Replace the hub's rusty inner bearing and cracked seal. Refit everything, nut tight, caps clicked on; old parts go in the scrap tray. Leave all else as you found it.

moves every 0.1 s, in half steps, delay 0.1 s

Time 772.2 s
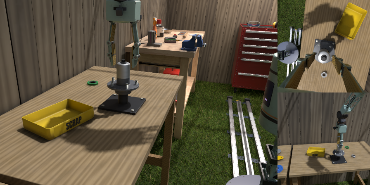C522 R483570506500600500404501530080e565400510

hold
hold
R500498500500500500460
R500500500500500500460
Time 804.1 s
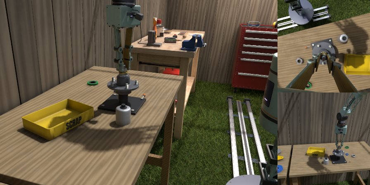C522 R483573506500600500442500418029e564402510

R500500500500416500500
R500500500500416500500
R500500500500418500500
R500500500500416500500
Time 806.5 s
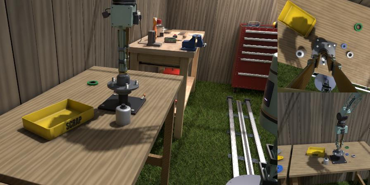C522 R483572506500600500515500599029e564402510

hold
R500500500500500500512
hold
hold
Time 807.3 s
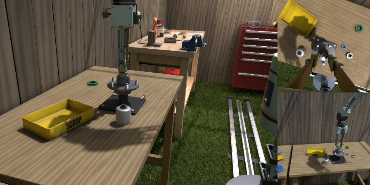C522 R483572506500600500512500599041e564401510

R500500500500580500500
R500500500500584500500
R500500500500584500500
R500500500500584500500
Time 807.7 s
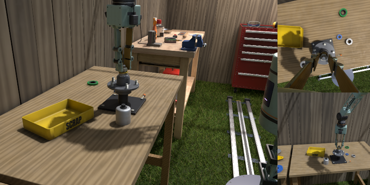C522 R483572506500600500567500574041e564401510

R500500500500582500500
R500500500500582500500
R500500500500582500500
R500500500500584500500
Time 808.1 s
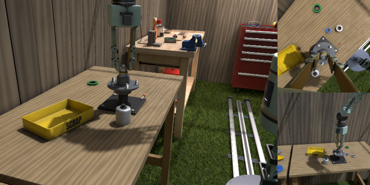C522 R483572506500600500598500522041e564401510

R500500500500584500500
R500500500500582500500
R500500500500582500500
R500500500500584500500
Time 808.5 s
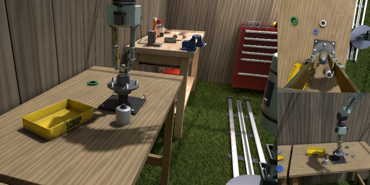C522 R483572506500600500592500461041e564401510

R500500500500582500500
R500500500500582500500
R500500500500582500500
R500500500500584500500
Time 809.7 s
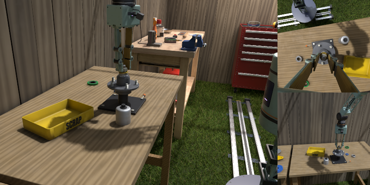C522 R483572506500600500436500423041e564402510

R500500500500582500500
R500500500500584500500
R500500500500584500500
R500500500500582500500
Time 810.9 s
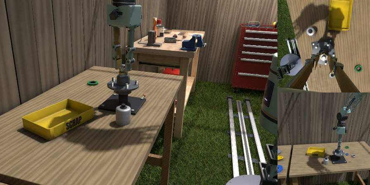C522 R483572506500600500420500560041e564401510

R500500500500498500460
hold
hold
hold
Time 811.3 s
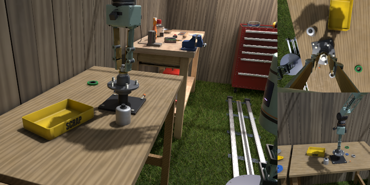C522 R483572506500600500419500559040e564402510

hold
hold
R500500500500492500500
R500500500500462500500
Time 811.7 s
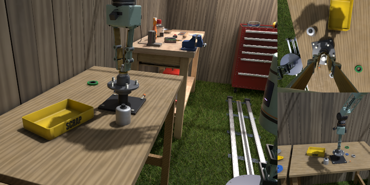C522 R483572506500600500419500559029e564402510

R500500500500432500500
R500500500500418500500
R500500500500416500500
R500500500500418500500
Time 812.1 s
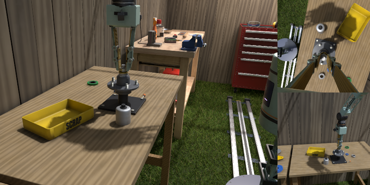C522 R483572506500600500402500521029e564402510

R500500500500418500500
R500500500500416500500
R500500500500416500500
R500500500500416500500
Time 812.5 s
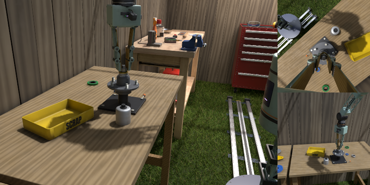C522 R483572506500600500411500454029e564402510

R500500500500416500500
R500500500500418500500
R500500500500418500500
R500500500500418500500
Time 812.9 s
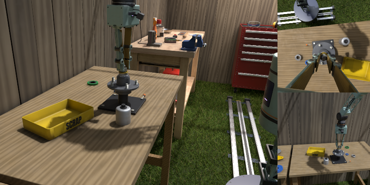C522 R483572506500600500454500411029e564402510

R500500500500416500500
R500500500500416500500
R500500500500416500500
R500500500500418500500
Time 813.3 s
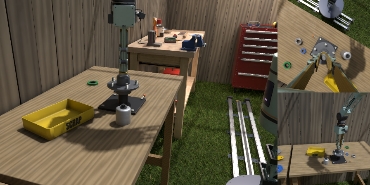C522 R483572506500600500515500401029e564402510

R500500500500418500500
R500500500500418500500
R500500500500416500500
R500500500500416500500
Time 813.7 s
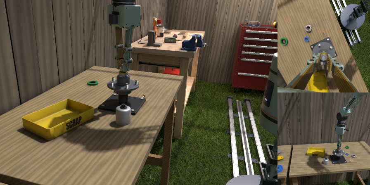C522 R483572506500600500563500423029e564401510

R500500500500418500500
R500500500500416500500
R500500500500416500500
R500500500500416500500
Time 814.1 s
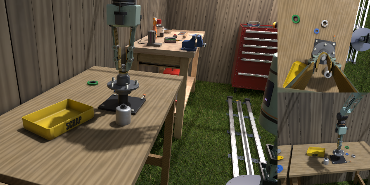C522 R483572506500600500598500482029e564401510

R500500500500418500500
R500500500500418500500
R500500500500416500500
R500500500500416500500
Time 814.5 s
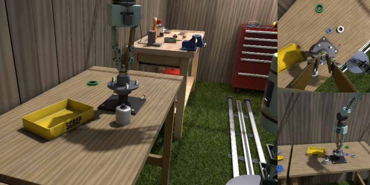C522 R483572506500600500591500542029e564401510

R500500500500416500500
R500500500500418500500
R500500500500418500500
R500500500500416500500
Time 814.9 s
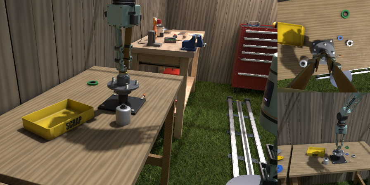C522 R483572506500600500556500583029e564401510

R500500500500430500500
R500500500500462500500
hold
hold
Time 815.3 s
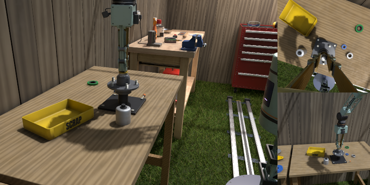C522 R483572506500600500511500599029e564401510

R500500500500500500512
hold
hold
hold
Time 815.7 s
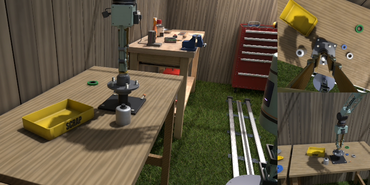C522 R483572506500600500511500599037e564401510

R500500500500502500500
R500500500500528500500
R500500500500560500500
R500500500500580500500
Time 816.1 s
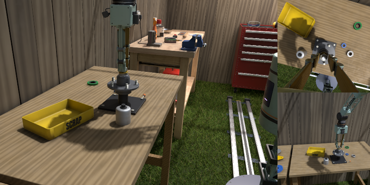C522 R483572506500600500525500597041e564401510

R500500500500584500500
R500500500500584500500
R500500500500584500500
R500500500500584500500
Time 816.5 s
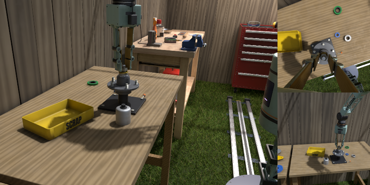C522 R483572506500600500576500565041e564401510

R500500500500582500500
R500500500500582500500
R500500500500584500500
R500500500500584500500
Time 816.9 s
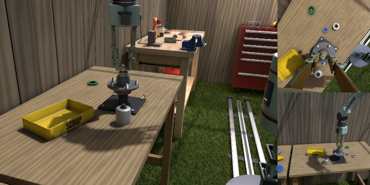C522 R483572506500600500600500508041e565401510

R500500500500582500500
R500500500500582500500
R500500500500582500500
R500500500500582500500
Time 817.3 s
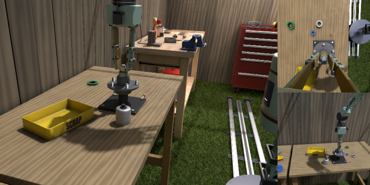C522 R483572506500600500590500456041e565401510

R500500500500584500500
R500500500500584500500
R500500500498582499500
R500500500498582499500
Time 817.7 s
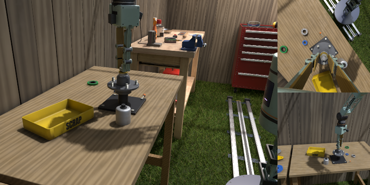C522 R483572506500600500540500408041e565401510

R500500500500584500500
R501500498500584500500
R500500500500582500500
R500500500500582500500
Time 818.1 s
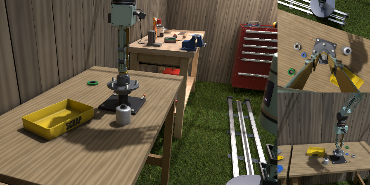C522 R484572506500600500479500402041e564401510

R500500500500582500500
R500500500500584500500
R500500500500584500500
R500500500500584500500
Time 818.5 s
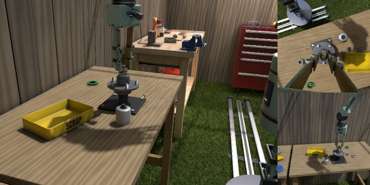C522 R483572506500600500432500427041e564401510

R500500500500582500500
R500500500500582500500
R500500500500582500500
R500500500500584500500
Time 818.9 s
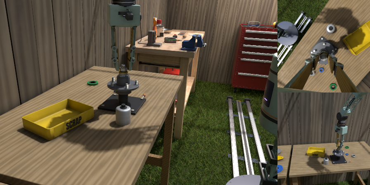C522 R483572506500600500401500487041e564401510

R500500500500584500500
R500500500500582500500
R500500500500576500500
R500500500500548500500
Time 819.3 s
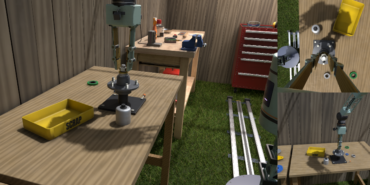C522 R483572506500600500412500547041e564401510

R500500500500518500500
hold
hold
R500500500500498500460
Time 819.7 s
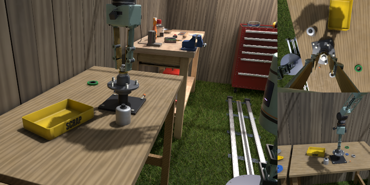C522 R483572506500600500420500560041e564401510

hold
hold
hold
hold
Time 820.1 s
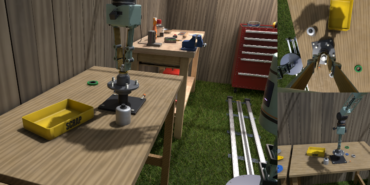C522 R483572506500600500419500559029e564401510

hold
R500500500500494500500
R500500500500466500500
R500500500500436500500
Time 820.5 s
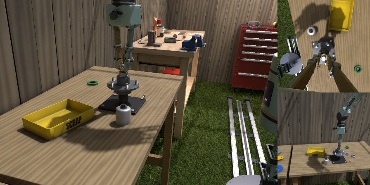C522 R483572506500600500418500558029e564401510

R500500500500420500500
R500500500500416500500
R500500500500416500500
R500500500500416500500
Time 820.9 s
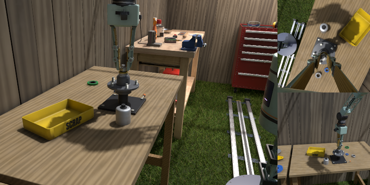C522 R483572506500600500400500500029e564401510

R500500500500416500500
R500500500500418500500
R500500500500418500500
R500500500500416500500
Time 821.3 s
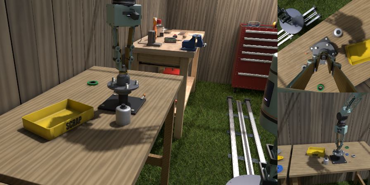C522 R483572506500600500418500442029e564401510

R500500500500416500500
R500500500500418500500
R500500500500418500500
R500500500500416500500
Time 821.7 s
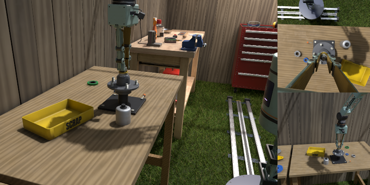C522 R483572506500600500467500406029e565401510

R500500500500416500500
R500500500500418500500
R500500500500416500500
R500500500500416500500
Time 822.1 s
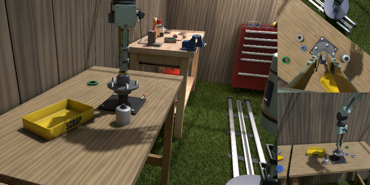C522 R483572506500600500521500402029e565401510

R500500500500418500500
R500500500500418500500
R500500500500416500500
R500500500500416500500
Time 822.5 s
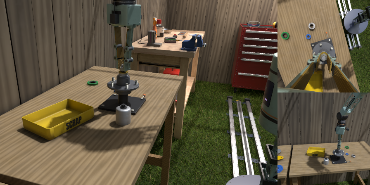C522 R483572506500600500579500438029e565401510

R500500500500418500500
R500500500500418500500
R500500500500416500500
R500500500500416500500
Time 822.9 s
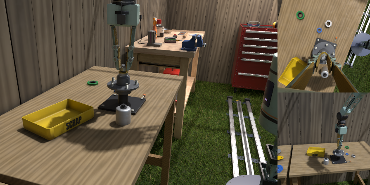C522 R483571506500600500600500495029e565401510

R500500500500416500500
R500500500500416500500
R500500500500418500500
R500500500500418500500
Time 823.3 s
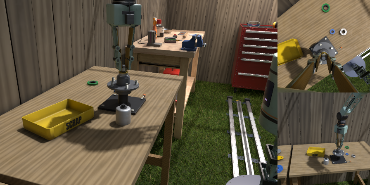C522 R483571506500600500584500555029e565401510

R500500500500416500500
R500500500500416500500
R500500500500418500500
R500500500500428500500
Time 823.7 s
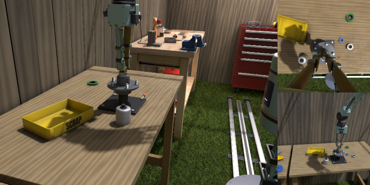C522 R484571506500600500537500593029e565401510

R500500500500458500500
R500500500500486500500
hold
hold
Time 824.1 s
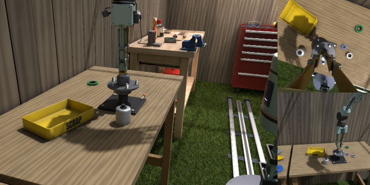C522 R484571506500600500511500599029e565401510

R500500500500500500512
hold
hold
hold
R500500500500510500500
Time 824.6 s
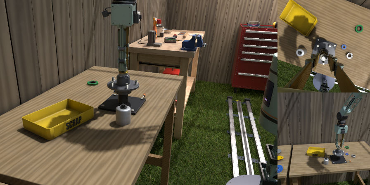C522 R484571506500600500511500599041e565401510

R500500500500542500500
R500500500500570500500
R500500500500582500500
R500500500500584500500
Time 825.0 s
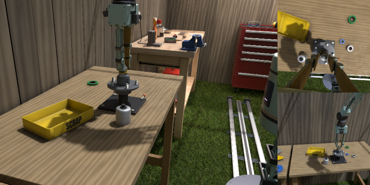C522 R484571506500600500544500590041e565401510

R500500500500584500500
R500500500500582500500
R500500500500584500500
R500500500500584500500
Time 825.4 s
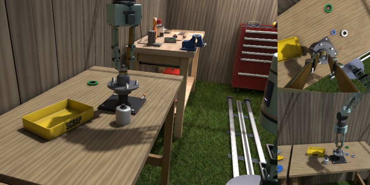C522 R484571506500600500588500547041e565401510

R500500500500582500500
R500500500500582500500
R500500500500584500500
R500500500500584500500
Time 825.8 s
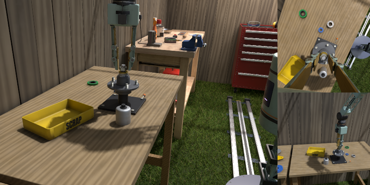C522 R483571506500600500599500487041e565401510

R500500500500582500500
R500500500500582500500
R500500500500584500500
R500500500500584500500
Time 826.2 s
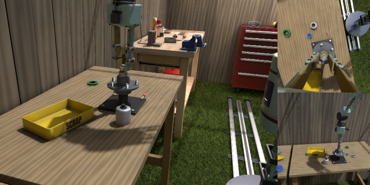C522 R483571506500600500578500438041e565401510

R500500500500582500500
R500500500500582500500
R500500500500584500500
R500500500500584500500
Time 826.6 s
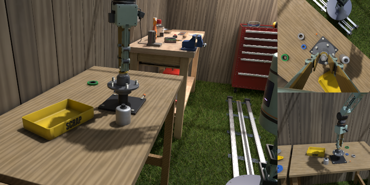C522 R483571506500600500520500402041e565401510

R500500500500582500500
R500500500498582499500
R500500500498584499500
R500502500500584500500
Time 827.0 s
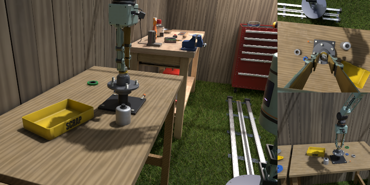C522 R484571506500600500466500406041e565401510

R500500500500582500500
R500500500500582500500
R500500500500582500500
R498500499500584500500
